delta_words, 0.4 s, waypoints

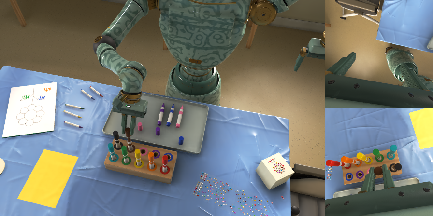R -117 869 547, -12 87 -49, -97 0 24, 18. L 548 743 726, 0 100 0, -97 0 23, 110. Base. Camera 1046, 0 80 60, 100 -1 0

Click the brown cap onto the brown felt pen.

R down 7 tipaway 0 close 18 L right 0 B500500500
